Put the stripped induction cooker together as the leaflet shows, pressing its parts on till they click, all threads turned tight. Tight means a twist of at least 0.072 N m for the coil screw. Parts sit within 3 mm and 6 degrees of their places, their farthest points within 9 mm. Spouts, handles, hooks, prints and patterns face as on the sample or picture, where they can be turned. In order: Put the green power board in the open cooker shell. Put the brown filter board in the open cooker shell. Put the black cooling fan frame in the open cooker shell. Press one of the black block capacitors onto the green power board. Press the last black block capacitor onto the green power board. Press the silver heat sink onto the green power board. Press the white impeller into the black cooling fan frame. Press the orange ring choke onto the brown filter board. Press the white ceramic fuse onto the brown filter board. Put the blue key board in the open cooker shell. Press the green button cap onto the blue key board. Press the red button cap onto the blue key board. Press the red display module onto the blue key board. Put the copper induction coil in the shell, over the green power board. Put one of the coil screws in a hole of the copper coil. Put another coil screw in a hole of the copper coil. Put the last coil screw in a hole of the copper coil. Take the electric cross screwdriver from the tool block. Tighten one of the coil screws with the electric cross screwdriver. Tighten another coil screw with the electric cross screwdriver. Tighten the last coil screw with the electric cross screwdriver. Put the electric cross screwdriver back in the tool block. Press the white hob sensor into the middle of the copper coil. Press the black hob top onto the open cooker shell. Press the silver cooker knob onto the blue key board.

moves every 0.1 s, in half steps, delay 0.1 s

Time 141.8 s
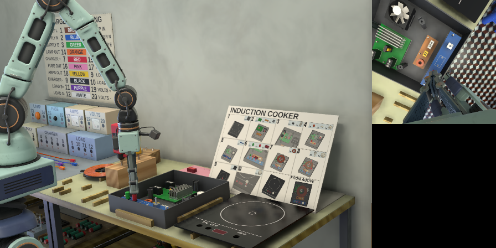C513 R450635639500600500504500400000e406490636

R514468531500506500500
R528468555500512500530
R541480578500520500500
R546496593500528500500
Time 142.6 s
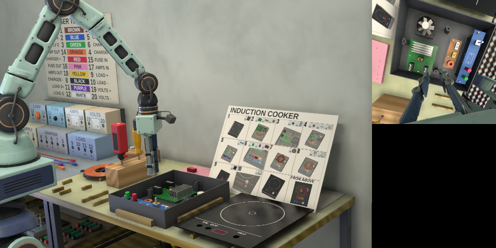C513 R464630669500600499476499403030e408493650

R548510598503526499500
R548510598501526498500
R548510598501526498500
R549510599501526498500
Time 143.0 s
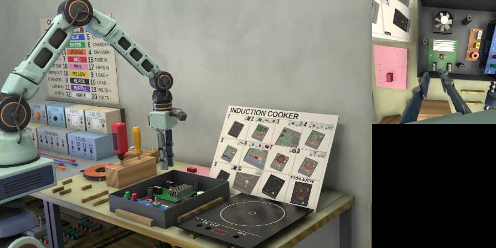C513 R475632691500600499457499410030e414502663

R547510596501526498500
R548510598501526498500
R548512601503528499500
R547516596503528499500
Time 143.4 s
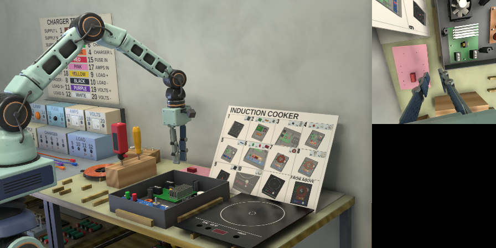C513 R487634715499600500437499422030e421520679

R541526581501524498500
R532536569501518498500
R520538541
R511528518
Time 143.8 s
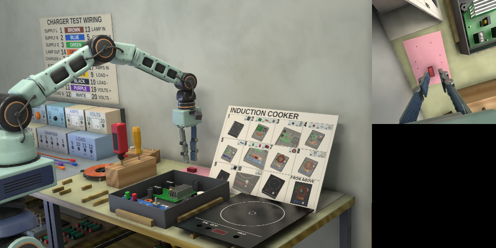C513 R493640729499600499428499431030e425534685

R505514503
hold
hold
hold
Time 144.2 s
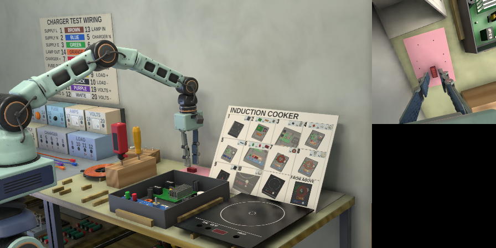C513 R494643730500600500428500431030e426538687

hold
R500512500
R500524500
R500530500
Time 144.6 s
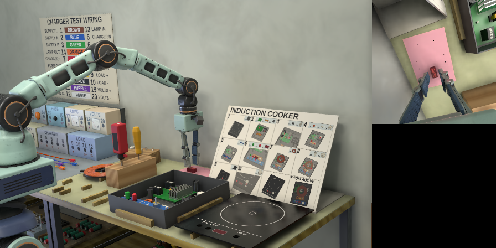C513 R494645730500600500428500431030e427538687

R502524501
R500514500
R500506500
hold
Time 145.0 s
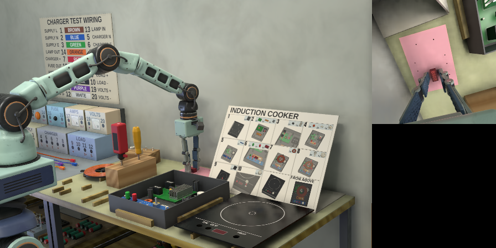C513 R494649730500600500428500431030e427541687

R500500500500500500479
hold
hold
hold
hold
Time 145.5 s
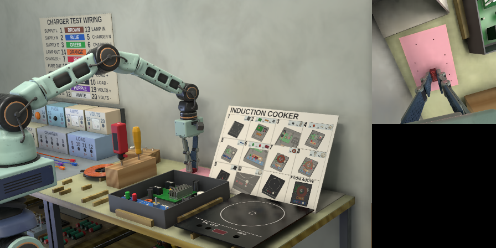C513 R494649730500600500428500431017e428541687

hold
hold
hold
R500490500
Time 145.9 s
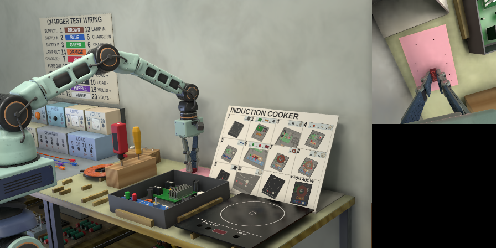C513 R494649730500600500428500431016e427541687

R498474499
R496452491
R491438479500496500500
R487442463500476500500
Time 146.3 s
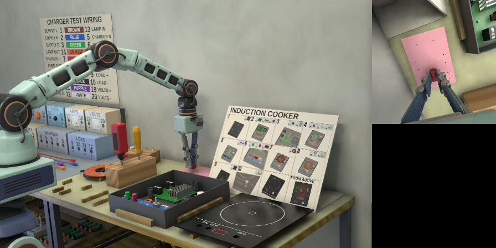C513 R494644729500600500428500431016e426537686

R483456449500452500500
R479472440499434502500
R475484435499426502500
R473494430497424501500
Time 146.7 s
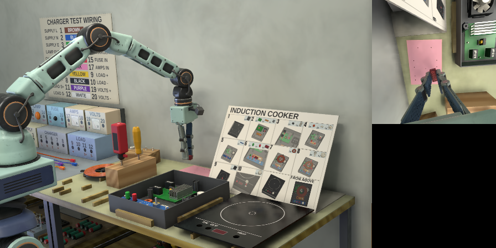C513 R490634719500600501453501412016e423522679

R472496424497424501500e500450440
R469498420499424502500e500452436
R470498419499424502500e497456436
R469498420499424502500e493462439
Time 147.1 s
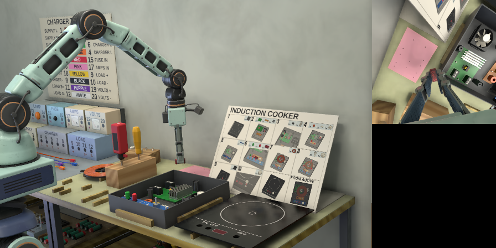C513 R484633703500600500508500400016e422511666

R471498421499424502500
R470500419499424502500
R470500419500424500500
R469498420500424500500
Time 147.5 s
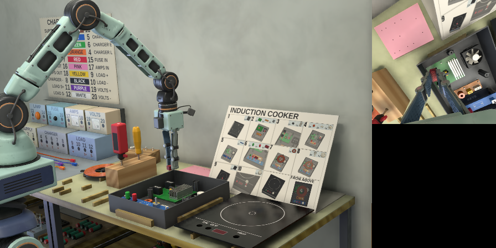C513 R477632685500600500561500421016e421503653

R468498419499422502500
R469500420499424502500
R471500421499426502500
R470498419499424502500
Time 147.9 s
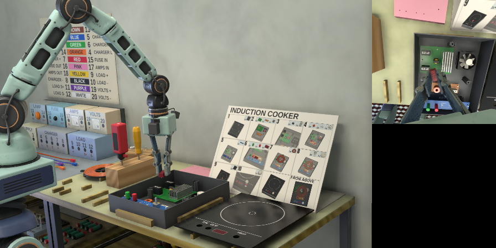C513 R470632668500600500594500467016e418497640

R469498420500424500500
R469500420500422500500
R470500423498424499500
R472504431497424501500
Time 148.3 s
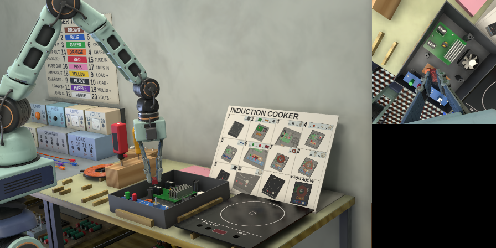C513 R464632651500600501597499523016e413494627

R477510439499426502500
R480520447499446502500
R483526453500466500500
R489528471500482500500
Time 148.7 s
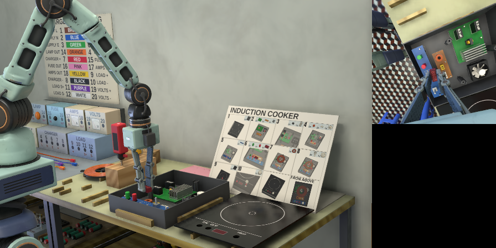C513 R458634637500600500574500568016e410493617

R495524485
R498514496
R500504500
hold
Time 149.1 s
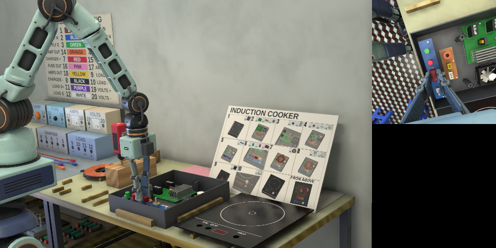C513 R456639633500600500568500573016e413495615

R500500500
hold
R500502500
R503504499
R503506499
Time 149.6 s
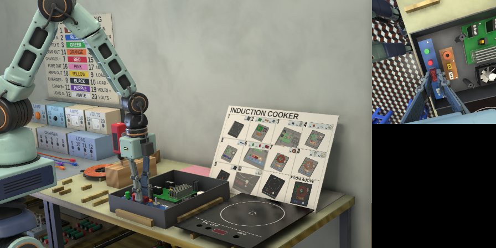C513 R456639633500600500568500573016e413495615

R500508500
R500510500
R500508500
R500504500
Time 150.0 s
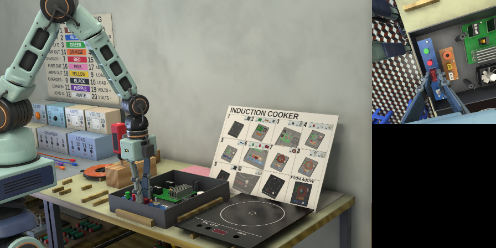C513 R457641633500600500568500573016e414496615

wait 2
R500512500
R500520500
R500526500
R500530500
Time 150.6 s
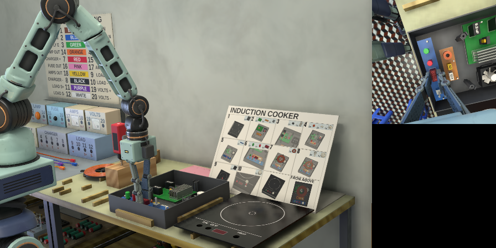C513 R457641633500600500568500573016e415496615

R500532500
hold
hold
R500534500
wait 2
R500520500
R500506500
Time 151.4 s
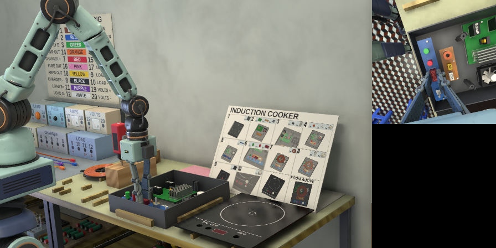C513 R457641633500600500568500573016e415496615

R500504500
R500504500501500498510
R500504500500500500509
hold
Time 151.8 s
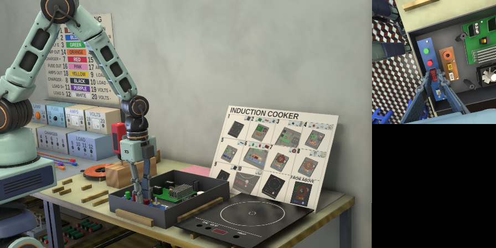C513 R457642633500600500568499573018e415496615

hold
hold
hold
R500490500
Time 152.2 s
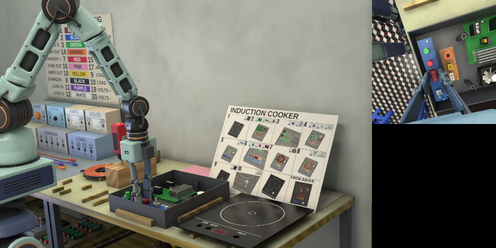C513 R457642633500600500568500573026e415496615

R499476502
R490458510
R478450522
R458458545
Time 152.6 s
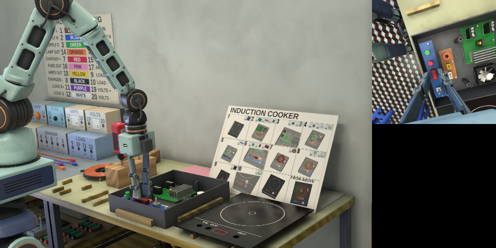C513 R455635634500600500568500573026e411493615

R438476564500500500533
R431490573
R428500574
R426504578
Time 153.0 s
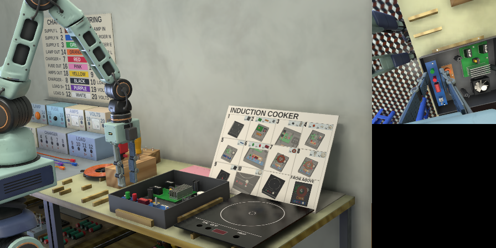C513 R442630648501600499568500573042e400487623

R430504578
R431504581
R436504581
R438504584
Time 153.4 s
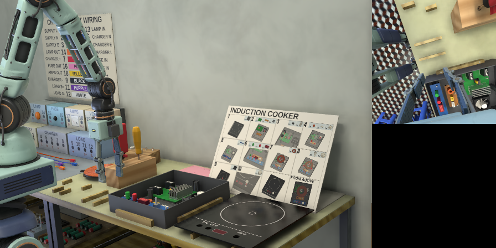C513 R427631665501600499568500573059e396485632

R443504587
R450504591
R455504592
R457504595
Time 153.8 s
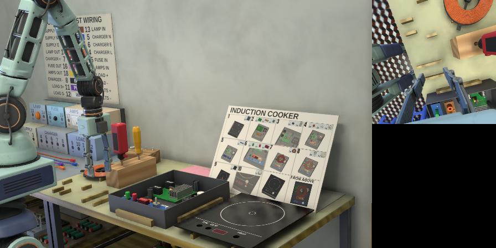C513 R414632687501600499568500573059e396487645

R461504597
R467504599
R470504601
R473504600e519528555
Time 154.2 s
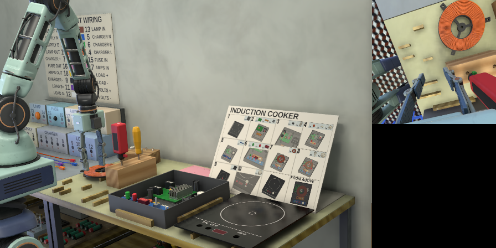C513 R407632706501600499568500573059e398490655

R473504600
R473510600
R473520595
R480536571
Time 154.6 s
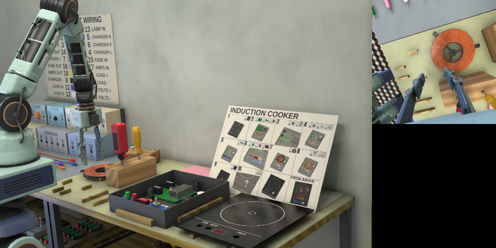C513 R400635730500600499568501573059e402499672

R488548546
R495542520
R499530506
R500514500
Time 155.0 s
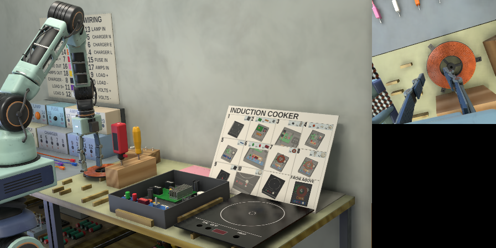C513 R399643737500600499568501573059e403505680

hold
hold
R500500500
R500504500
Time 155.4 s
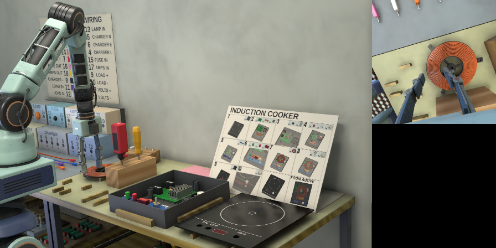C513 R399644737500600500568500573059e403506681

R500514500
R500524500
R500528500
R500526500
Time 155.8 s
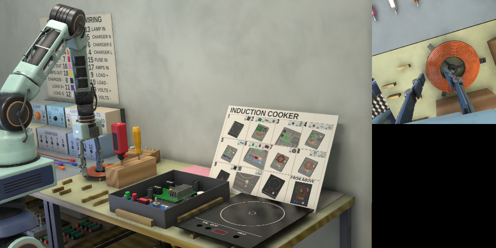C513 R399648737500600500568500573059e404509683

R500516500
hold
hold
R500500500500498500478
